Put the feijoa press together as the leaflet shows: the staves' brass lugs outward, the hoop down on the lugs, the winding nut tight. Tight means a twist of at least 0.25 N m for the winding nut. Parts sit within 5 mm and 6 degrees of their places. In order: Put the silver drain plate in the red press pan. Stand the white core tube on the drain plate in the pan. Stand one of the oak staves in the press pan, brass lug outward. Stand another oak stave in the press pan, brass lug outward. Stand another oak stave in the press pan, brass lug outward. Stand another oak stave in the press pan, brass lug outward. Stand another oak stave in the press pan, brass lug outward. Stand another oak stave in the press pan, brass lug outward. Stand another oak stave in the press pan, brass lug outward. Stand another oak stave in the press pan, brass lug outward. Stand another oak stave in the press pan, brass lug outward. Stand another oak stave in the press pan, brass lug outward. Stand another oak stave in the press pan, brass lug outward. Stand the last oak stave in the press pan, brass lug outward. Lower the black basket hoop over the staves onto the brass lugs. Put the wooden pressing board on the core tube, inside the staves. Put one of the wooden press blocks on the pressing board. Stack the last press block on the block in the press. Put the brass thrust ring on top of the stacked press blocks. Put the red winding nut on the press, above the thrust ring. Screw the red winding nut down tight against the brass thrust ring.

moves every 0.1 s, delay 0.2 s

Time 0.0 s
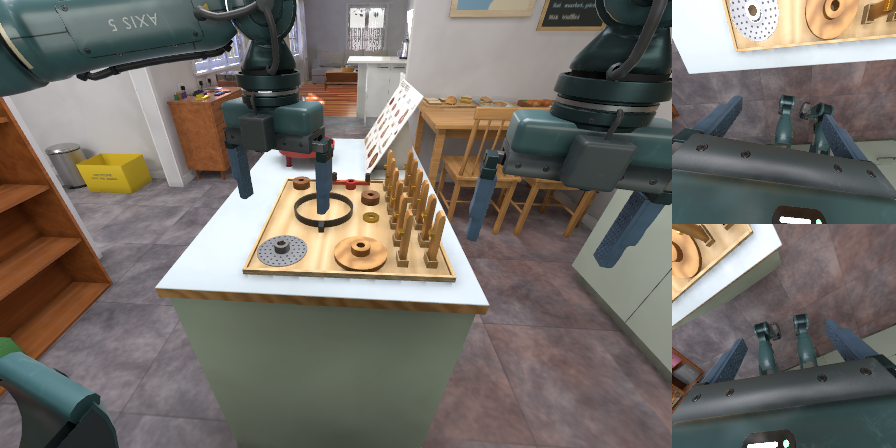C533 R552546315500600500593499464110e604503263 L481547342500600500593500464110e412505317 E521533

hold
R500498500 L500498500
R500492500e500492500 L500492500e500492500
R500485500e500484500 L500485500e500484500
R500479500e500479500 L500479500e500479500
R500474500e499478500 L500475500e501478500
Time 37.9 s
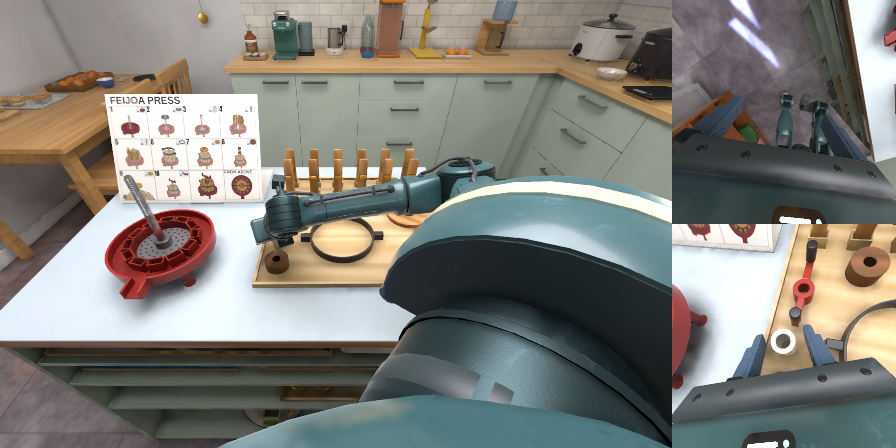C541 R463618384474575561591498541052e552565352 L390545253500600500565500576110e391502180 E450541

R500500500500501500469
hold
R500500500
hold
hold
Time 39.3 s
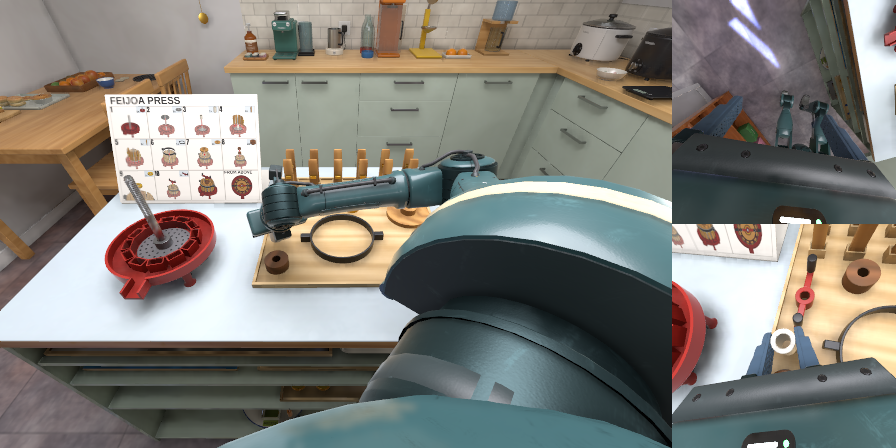C541 R462610383473575561591499542029e552563353 L390545253500600500565500576110e391503180 E450541

R482448485500490500500
R481449485500490500500
R481449485500490500500
R481449485500490500500e479485506
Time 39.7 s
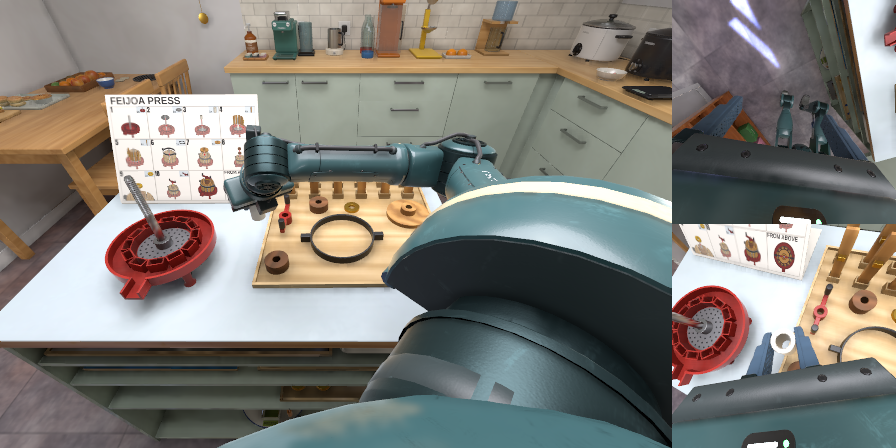C541 R455588377465575557584499554029e549557355 L390545253500600500565500576110e391503180 E450541

R482451485500491500500e479484506
R483455486500491500500e480485505
R486463489500492500500
R489471492500494500500
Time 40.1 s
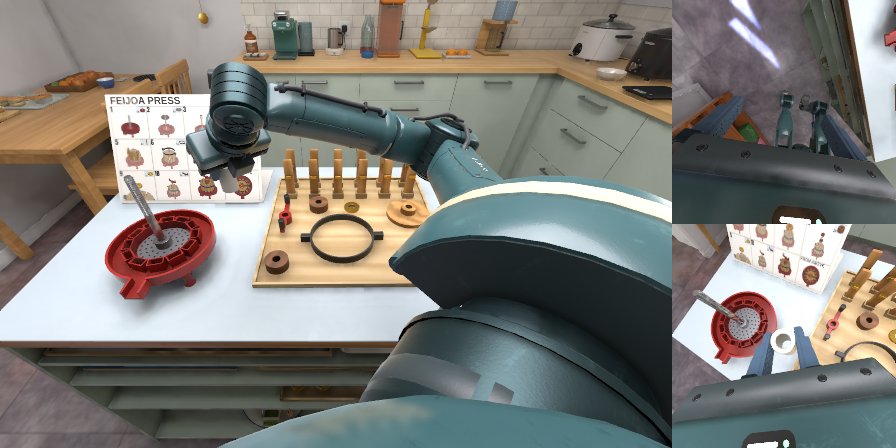C541 R447566370457575551575499566029e540551358 L390545253500600500565500576110e391502180 E450541

R493481494500496500500
R496489497
R498494499
hold
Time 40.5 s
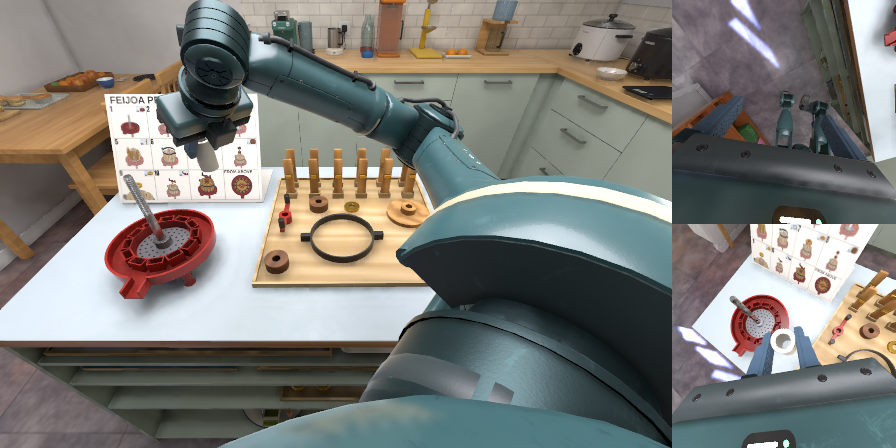C541 R443554367453575547570498572029e534546359 L390544253500600500565500576110e391502180 E450541

R500500500
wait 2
B509502506
B524505515
B538508523
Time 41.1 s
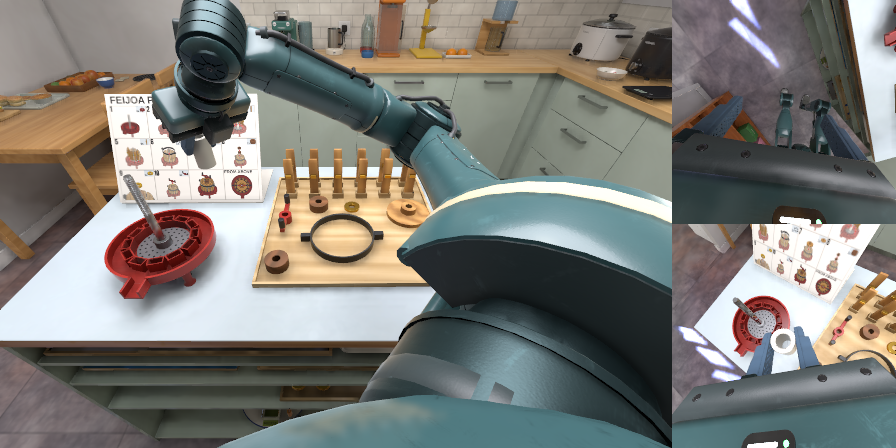C541 R442553367453575547570499572029e533546359 L390544253500600500565500576110e391502180 E450541

B547510528
B548510529
B541509525
B528506518
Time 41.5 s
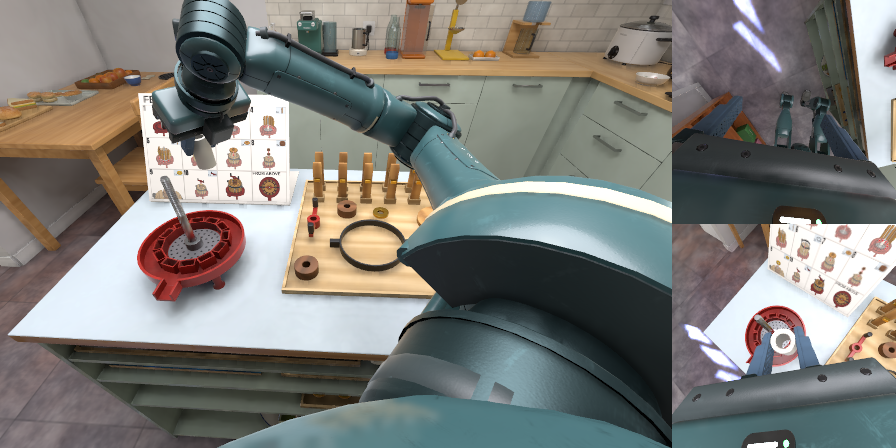C541 R442553367453575547570499572029e533546359 L390544253500600500565500576110e391502180 E450541

B513502508
hold
hold
hold
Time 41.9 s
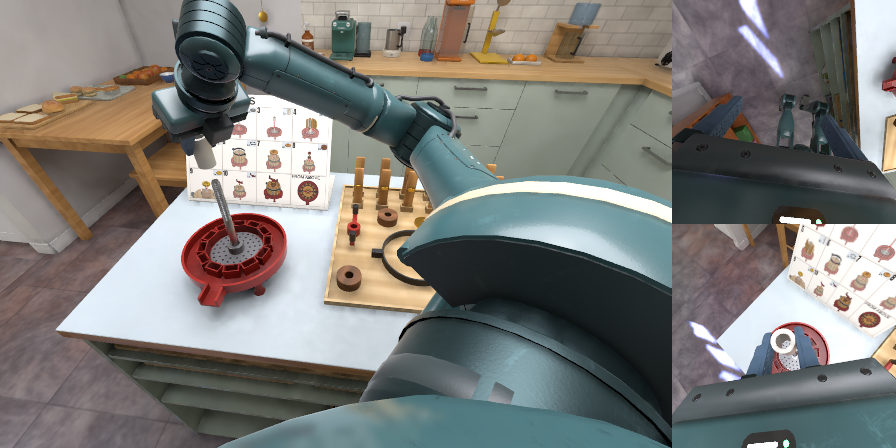C541 R443554367454575547570498572029e533545359 L390545253501600500565499576110e392502180 E450541

hold
hold
hold
R500506500
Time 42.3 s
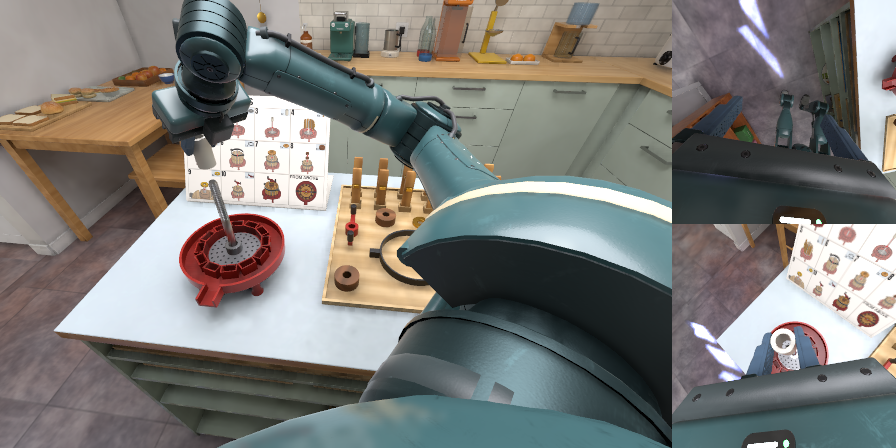C541 R442553367453575547570499572029e533546359 L390544253500600500565500576110e391502180 E450541

R499511499
R499512499
R500510500
R500506500
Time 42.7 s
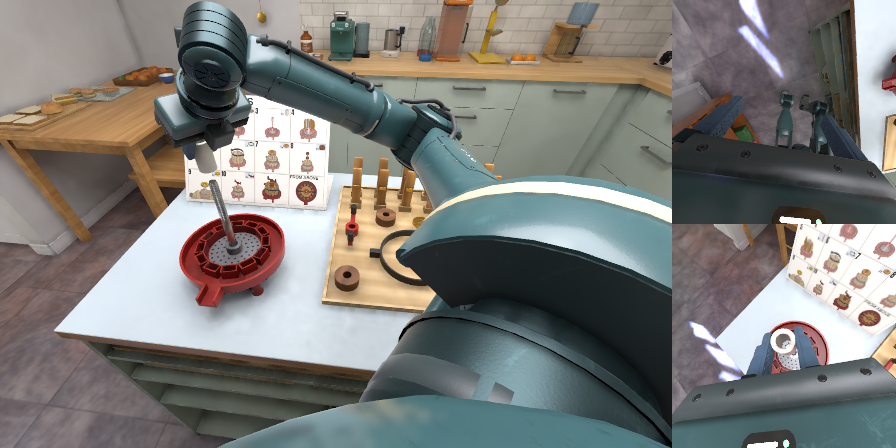C541 R442556367453575547570499572029e533547359 L390544253500600500565500576110e391502180 E450541

R500502500
hold
hold
R500502500
R501505500
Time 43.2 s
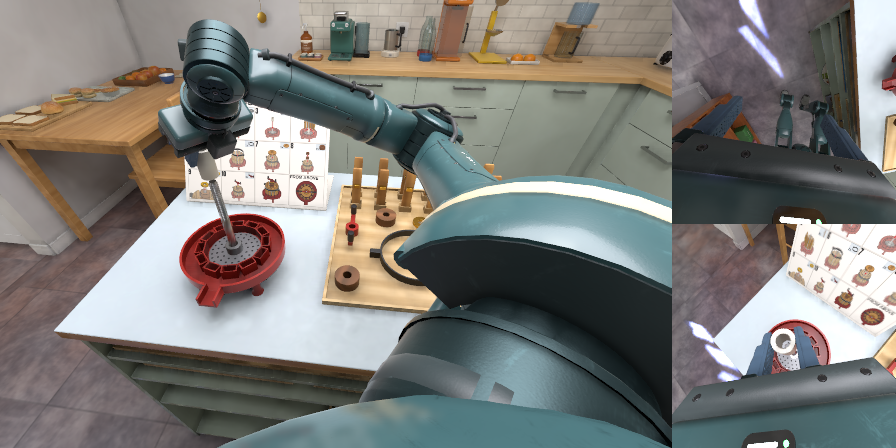C541 R442559367453575547570499572029e534548359 L390544253500600500565500576110e391502180 E450541

R501509500
R500514500
R500523500
R500530500
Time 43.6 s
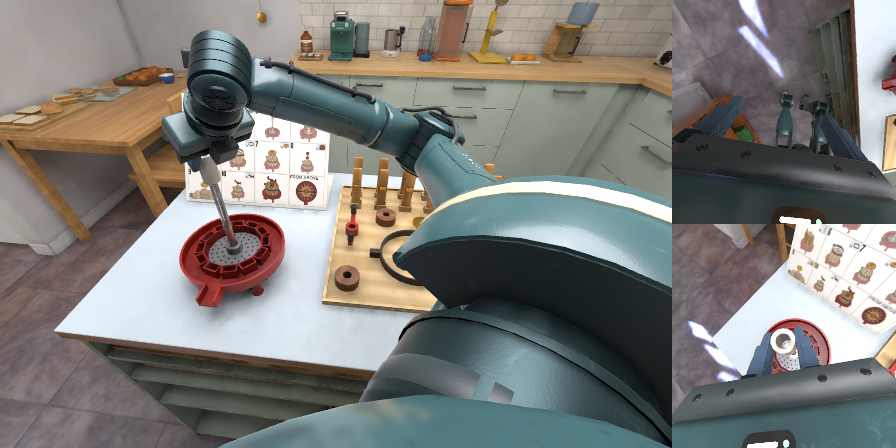C541 R442562367453575547570499572029e535549359 L390544253500600500565500576110e391502180 E450541

R500533500
R500533500
R500533500
R500533500
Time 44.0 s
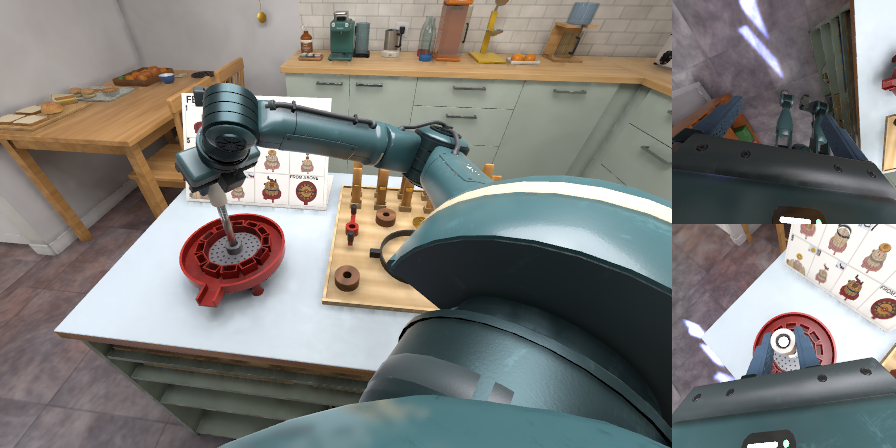C541 R442575367453575547570498572029e538554358 L390544253500600500565500576110e391502180 E450541

R500534500e506509497
R500533500e505509497
R500530500e504510497
R500526499e503508498
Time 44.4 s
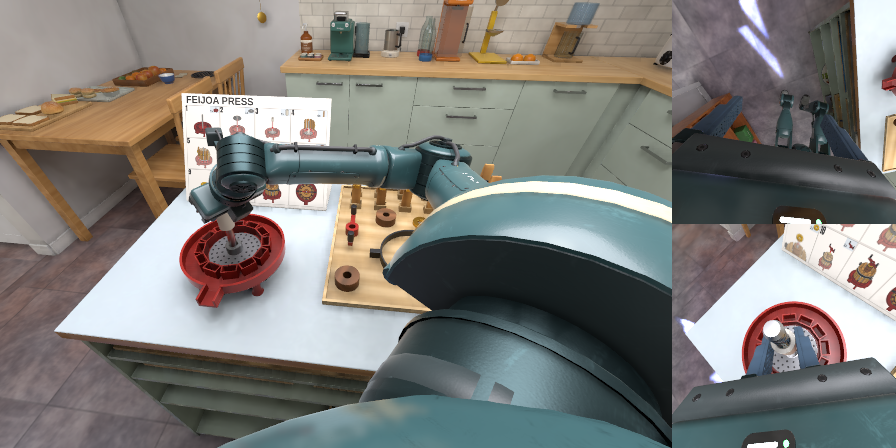C541 R442590367453575547570498572029e540559356 L390544253500600500565500576110e391502180 E450541

R500518499
R500511500
R500505500
R500502500
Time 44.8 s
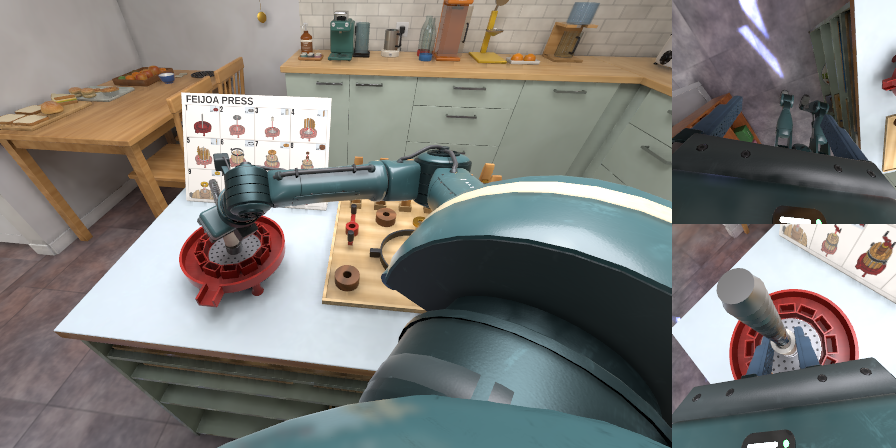C541 R442600366453575547570498572029e542562355 L390544253500600500565500576110e391502180 E450541

hold
R500500500499500500500
hold
hold
R500500500500500500511
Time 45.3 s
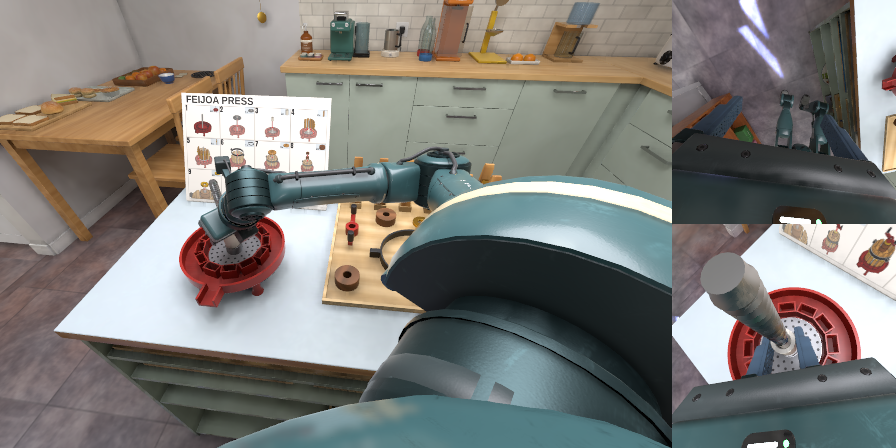C541 R442600366453575547570499572029e542562355 L390544253500600500565500576110e391502180 E450541

hold
hold
hold
hold
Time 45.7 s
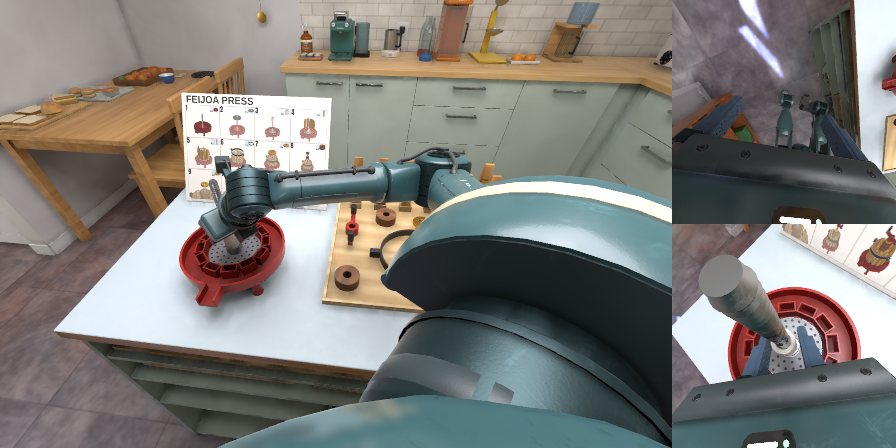C541 R442600366453575546570499572040e542562355 L390544253500600500565500576110e391502180 E450541

hold
R504495497500500500496
R508488493
R512480488
R516476486
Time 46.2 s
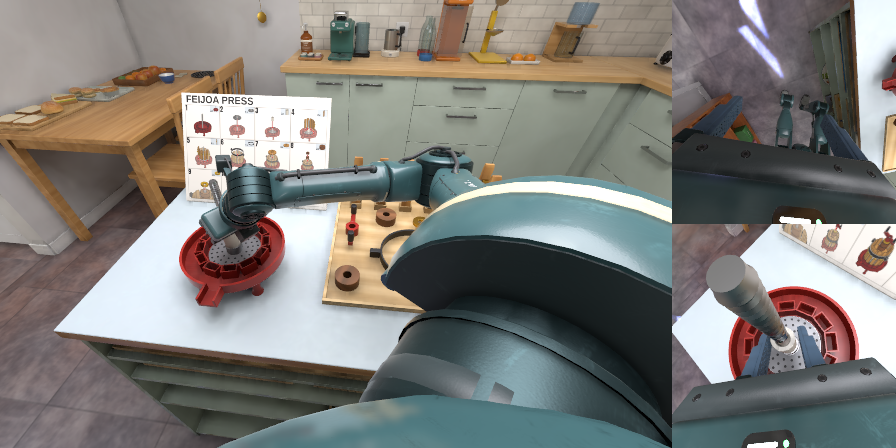C541 R444599365453575546570499572036e542562355 L390544253500600500565500576110e391502180 E450541

R519478492499499499500
R522484501497496497500
R529491516495493493500
R535496529493490491500
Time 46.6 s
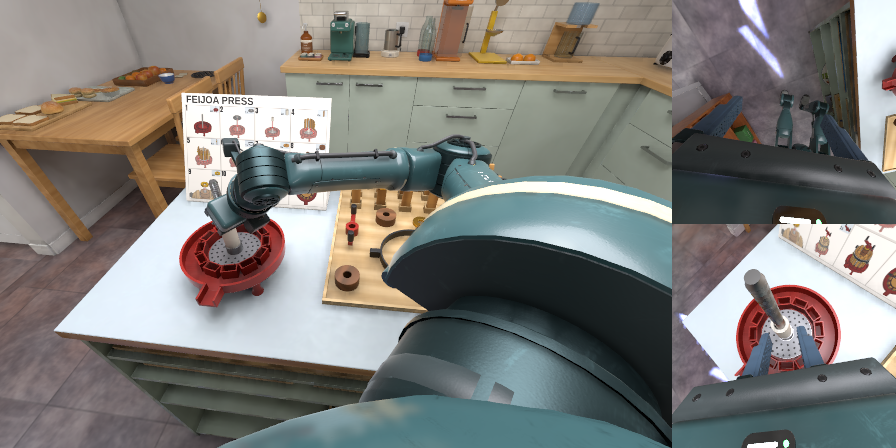C541 R451589361453576545569499573036e547558356 L390544253500600500565500576110e391502180 E450541

R539498537492488490500
R542499540491487488500
R542499542492487488500
R542499542493487487500
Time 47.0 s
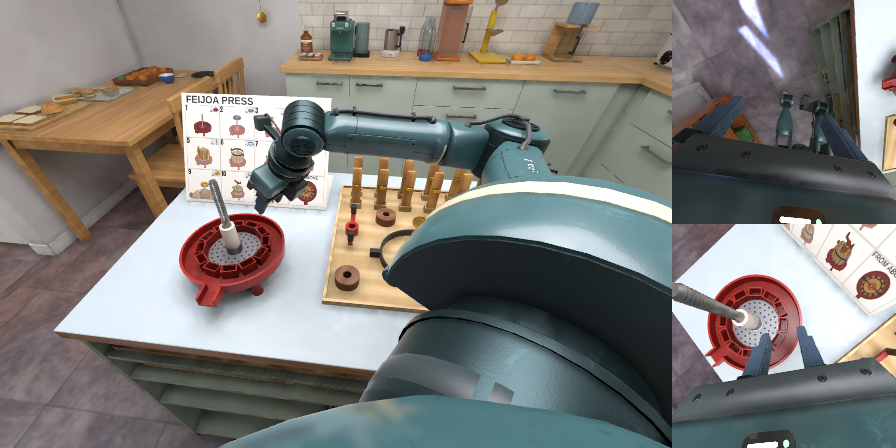C541 R467588375459586529556499583036e562549353 L390544253500600500565500576110e391502180 E450541

R543500542493487486500
R543500542494486486500
R543499542495486487500
R543499542496487486500e482499508
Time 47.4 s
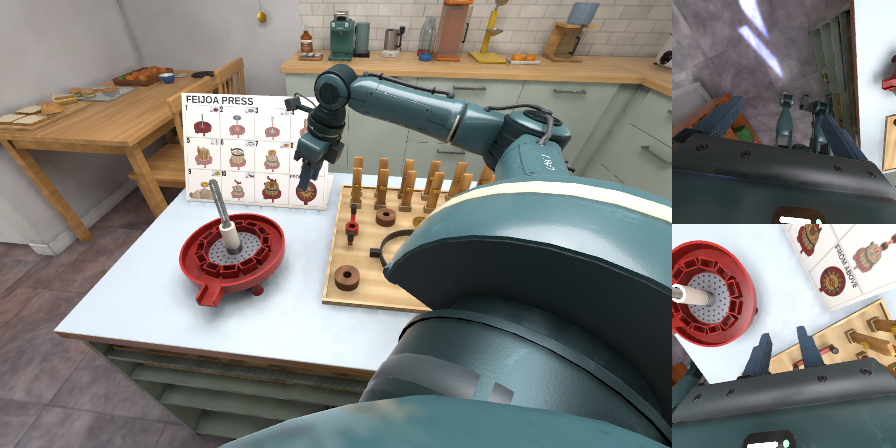C541 R486587393473596512539500592036e567545351 L390544253500600500565500576110e391502180 E450541

R541499541497488486500e477497510
R537500539498489487500
R531502531499490489500
R523505523500493491500
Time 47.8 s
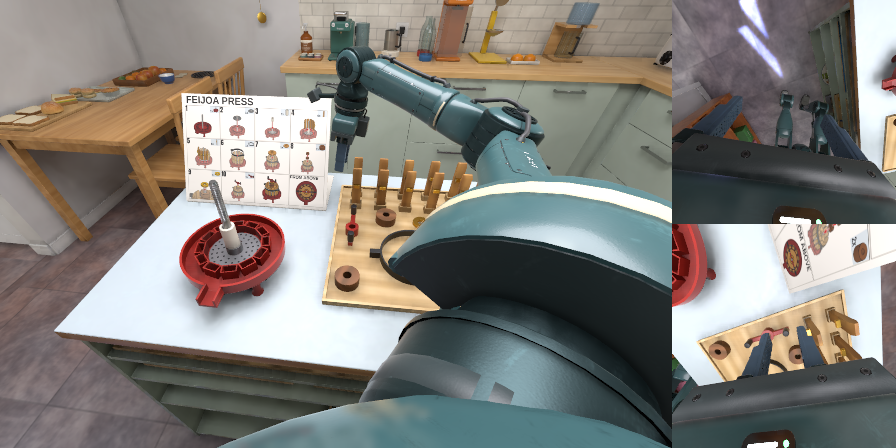C541 R505586411490600501521501598036e559545354 L390544253500600500565500576110e391502180 E450541

R513514514501496494500
R504522506501498497500
R501529502
R500531501
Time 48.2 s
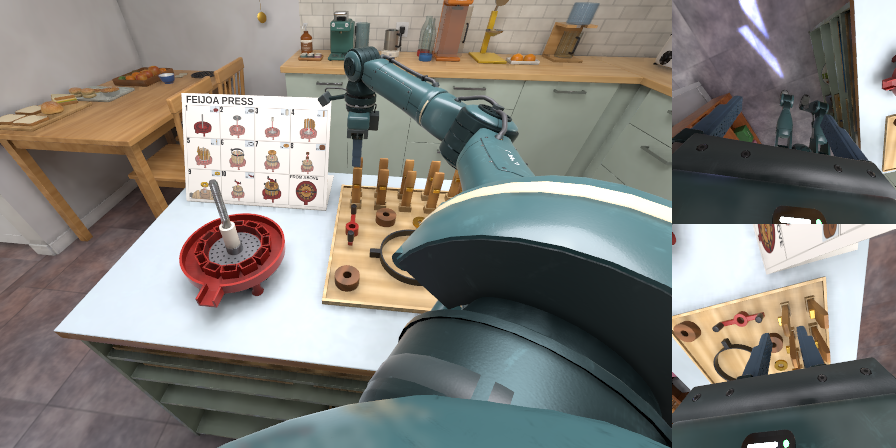C541 R514591420501600499512501599036e552545357 L390544253500600500565500576110e391502180 E450541

R500525500
R500515500500500500500
R499506500
hold
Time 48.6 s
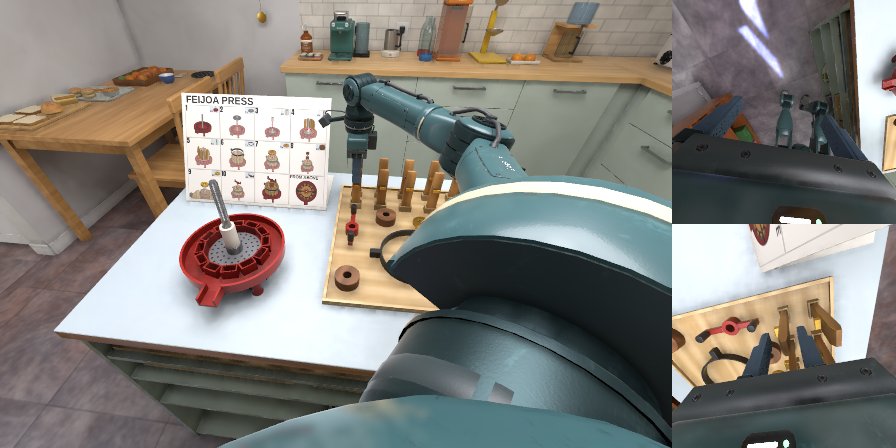C541 R514602420501600500511500599036e552549356 L390544253500600500565500576110e391502180 E450541

R500500500
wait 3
R501500500500500500471
hold
R501500501
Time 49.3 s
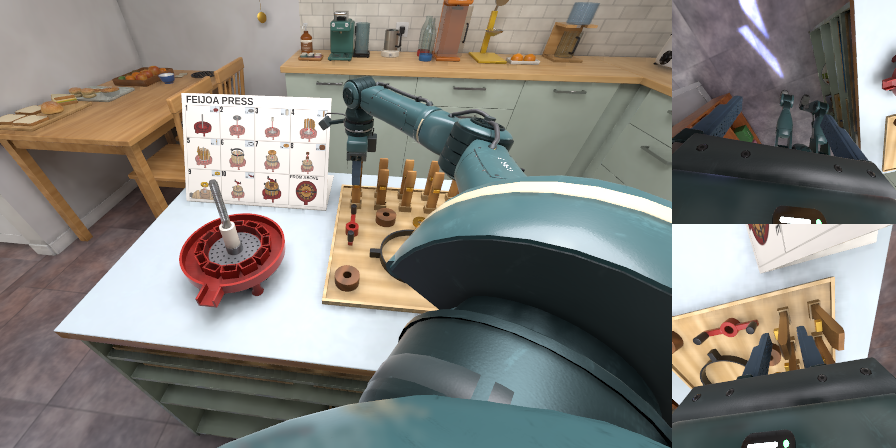C541 R514603420501600500511500599036e552550356 L390544253500600500565500576110e391502180 E450541

hold
R500500500
hold
hold
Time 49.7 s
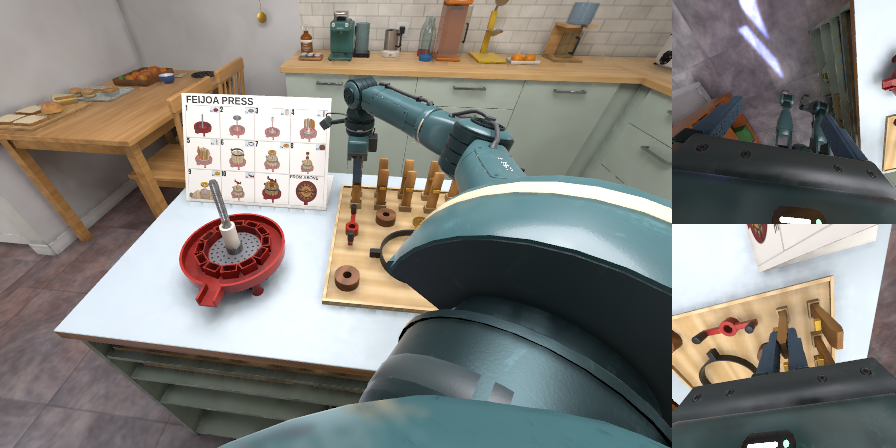C541 R514603420501600500511500599012e552550356 L390544253500600500565500576110e391502180 E450541

hold
R500493500
R499485500500501500500
R497477498500504500500
R493473496500508500500
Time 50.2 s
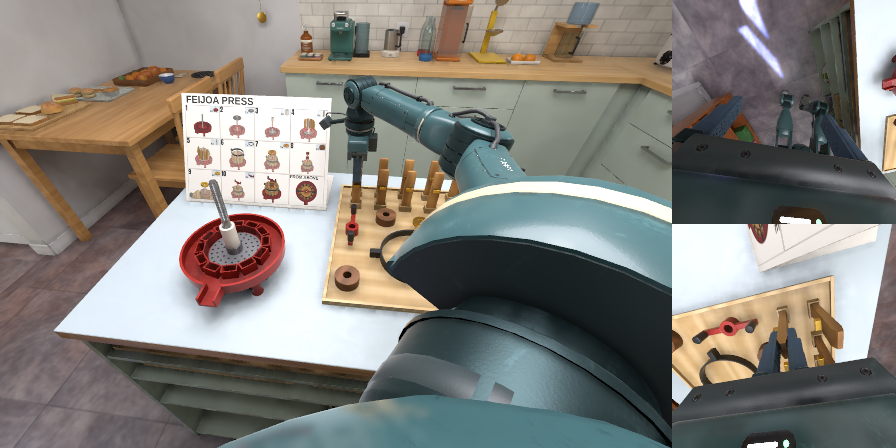C541 R514602420501600500511500599011e552550356 L390544253500600500565500576110e391502180 E450541

R486478493500516500500
R479485489500524500500
R474490486500529500500
R471492484500533500500e491497503
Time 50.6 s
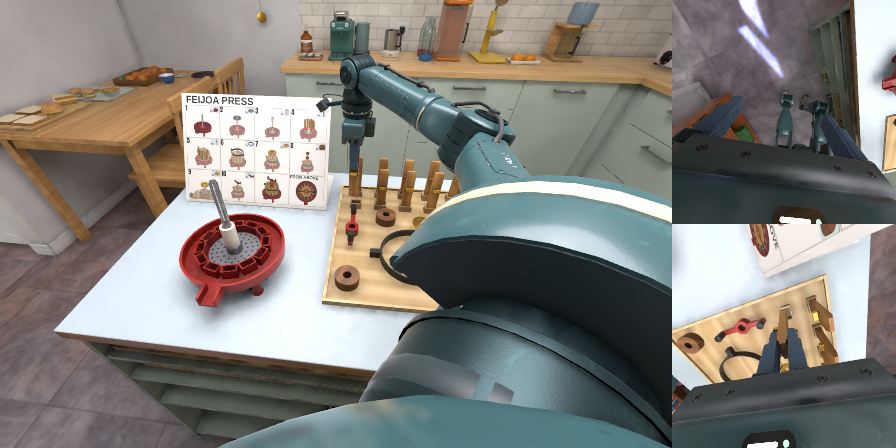C541 R511592419501600500525500597011e551547357 L390544253500600500565500576110e391502180 E450541

R470493484500534500500e490498502
R470492484500534500500
R470493484500535500500
R470493484500535500500
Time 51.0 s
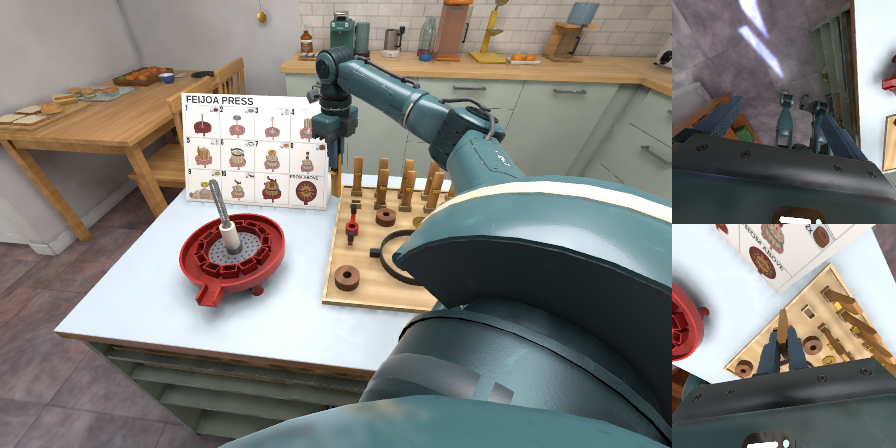C541 R498588412501600500567499574011e547547358 L390544253500600500565500576110e391502180 E450541

R470492484500535500500
R470492485500535500500
R470493484500535500500
R470493484500534500500
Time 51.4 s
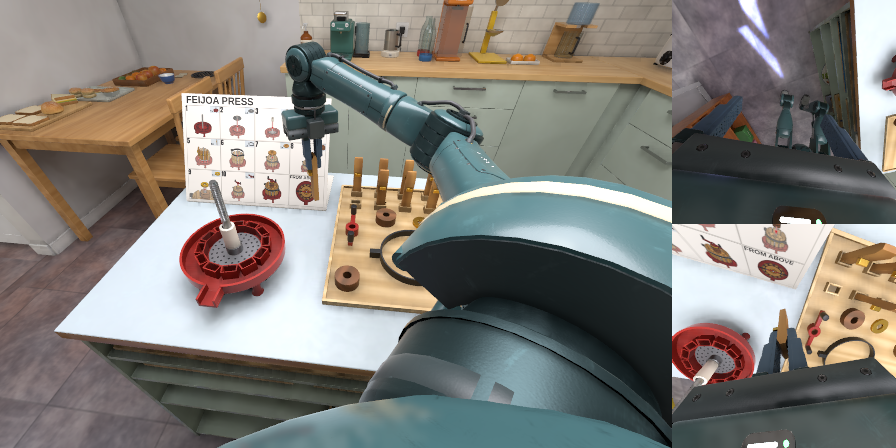C541 R485585405501600500595499530011e540548358 L390544253500600500565500576110e391502180 E450541

R470493484501534500500
R470493484501535500500e480496500
R470493484500535500500e480491500
R470492484500535500500e479491499
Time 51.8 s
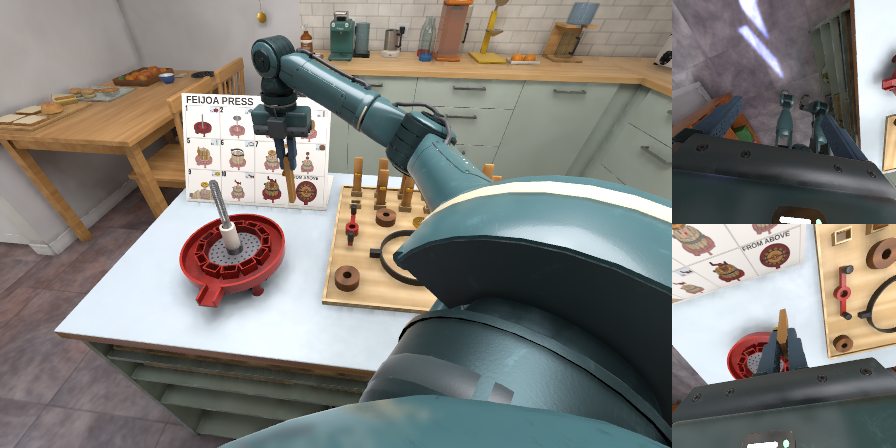C541 R471582398501600500598499478011e531549359 L390544253500600500565500576110e391502180 E450541

R470493484500535500500e480490498
R470493484500534500500e478491497
R471492485500534500500
R472494485500533500500
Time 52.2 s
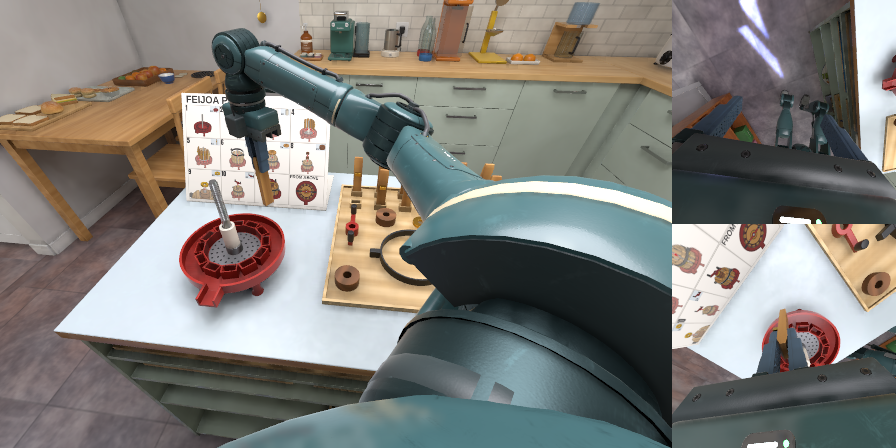C541 R458578391502600500573498432011e521545358 L390544253500600500565500576110e391502180 E450541

R475497487501529500500
R480501489501524500500
R486509492500517501500
R491516495500511500500
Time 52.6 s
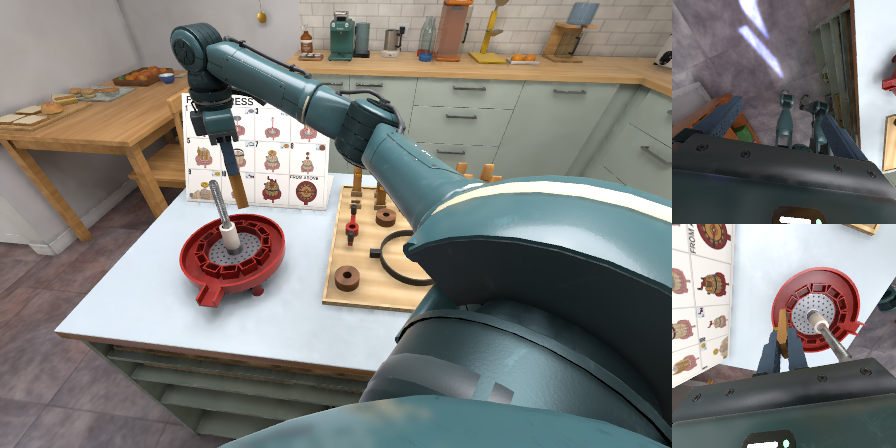C541 R446576384502600500532499405011e511543356 L390544253500600500565500576110e391502180 E450541

R495516498500505500500
R498512499
R500506500500500500500
hold
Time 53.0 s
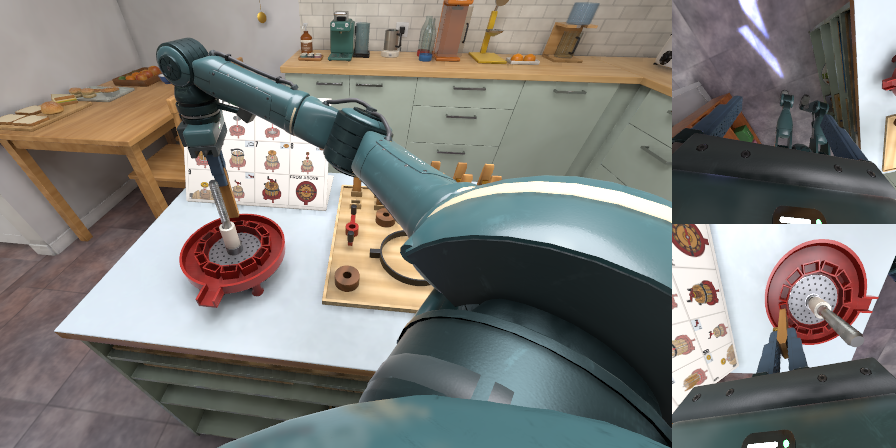C541 R441582382502600500514499401011e507546355 L390544253500600500565500576110e391502180 E450541

hold
hold
R503502499500500501500
R505504499
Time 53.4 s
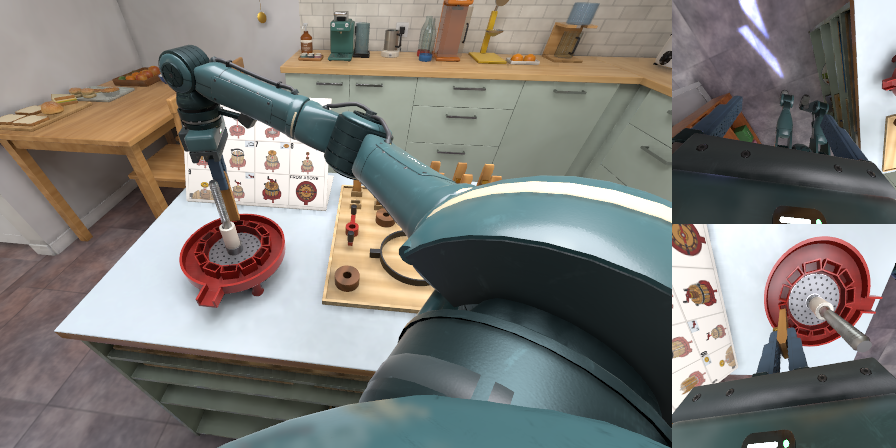C541 R441583382502600500514499401011e508547355 L390544253500600500565500576110e391502180 E450541

R503507500500501501500
R501509500
R500511500
R500513500
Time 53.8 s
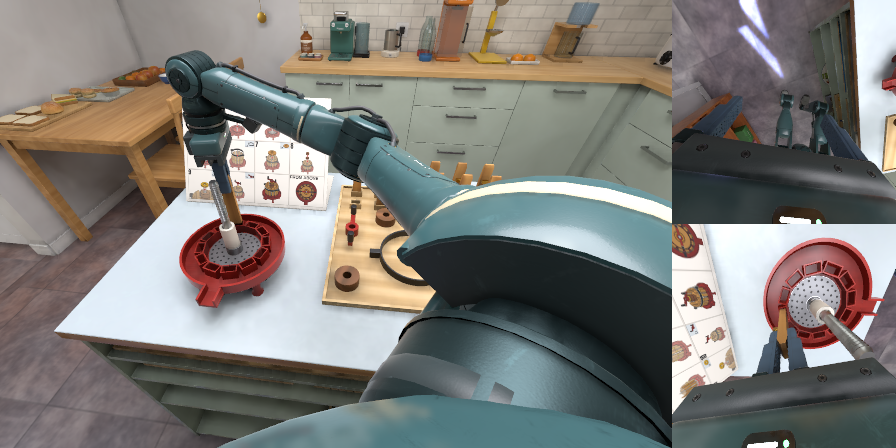C541 R442585382500600500513500401011e510549356 L390544253500600500565500576110e391502180 E450541

R500511500
R500508500
R500504500
hold
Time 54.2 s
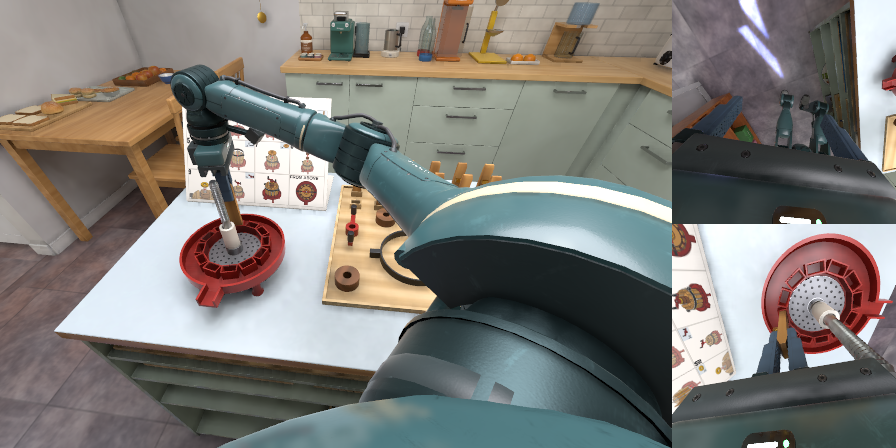C541 R442590382500600500513500401011e511551355 L390544253500600500565500576110e391502180 E450541

R500500500
hold
R500500500500500500511
hold
hold
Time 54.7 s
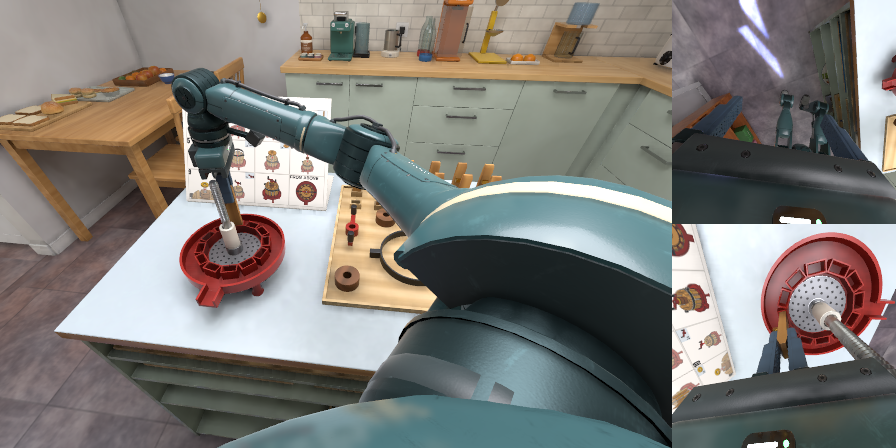C541 R442591382500600500514500401013e511552355 L390544253500600500565500576110e391502180 E450541

hold
hold
hold
hold
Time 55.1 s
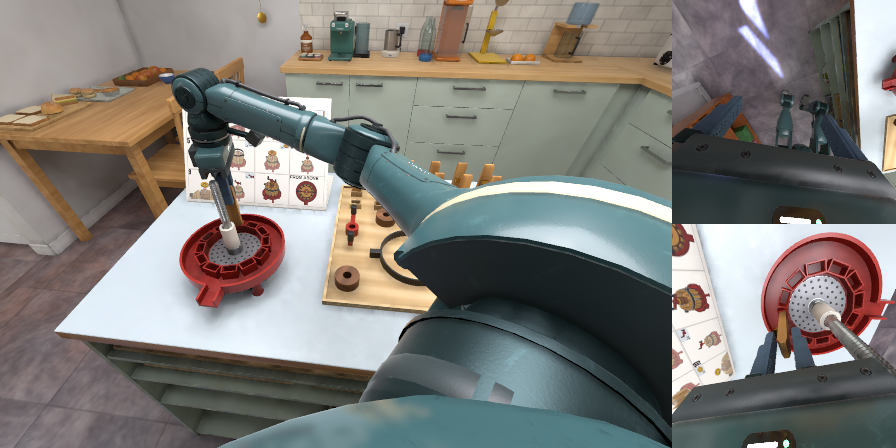C541 R442591382500600500513500401022e511552355 L390544253500600500565500576110e391502180 E450541

R500493500500500500528
R500484500e499488502
R501475501500498500500e498484502
R503470503500496500500
R509476506500490500500
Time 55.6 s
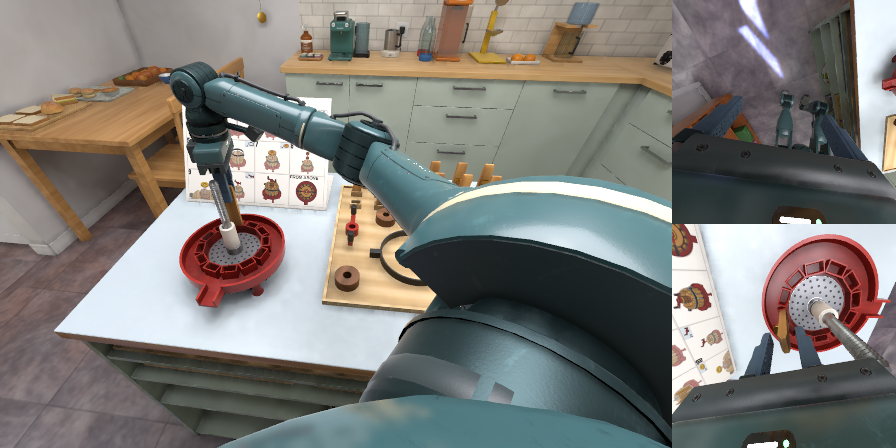C541 R442588382500600500514500401036e511549356 L390544253500600500565500576110e391502180 E450541

R515486510500483500500
R523495515499475499500
R528501519499468499500
R531504521499465499500
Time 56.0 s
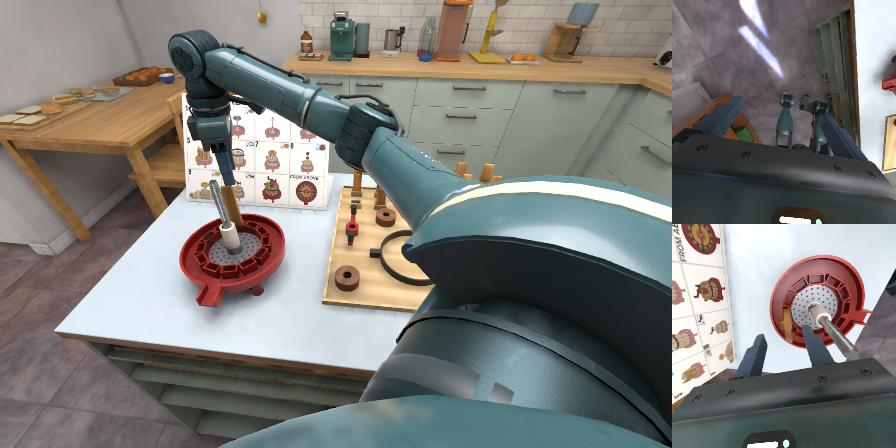C541 R446578384500600500529500404050e512544357 L390544253500600500565500576110e391502180 E450541

R531505521499465499500
R531505521499465499500
R531505522499464499500
R531505522500464498500
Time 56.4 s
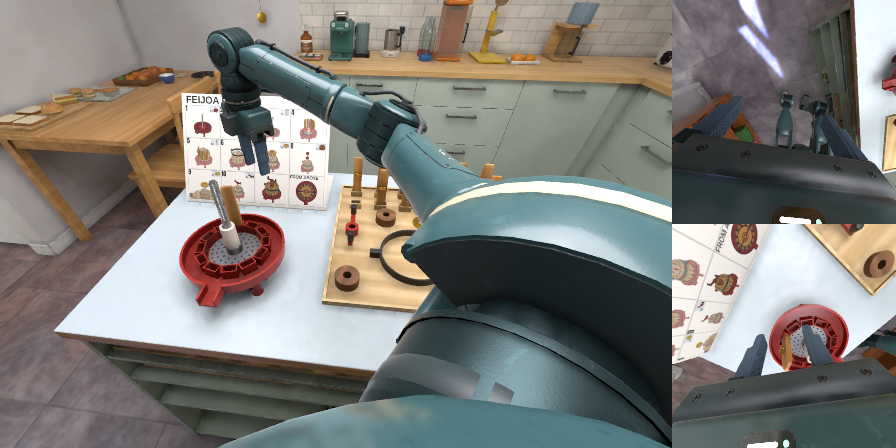C541 R459579393502600499572497430050e521544358 L390544253500600500565500576110e391502180 E450541

R531504522500464498500e517496501
R531504521500465499500e517495502
R531504521500465499500e517496501
R530504522500464498500
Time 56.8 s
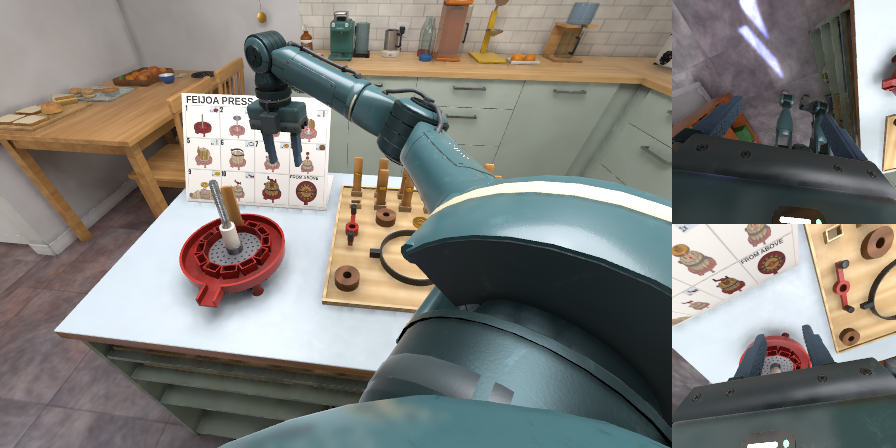C541 R473581403505600499597495478050e529543359 L390544253500600500565500576110e391502180 E450541

R530504522500464498500
R531504522500465499500
R532504522501465499500
R530505522501464499500
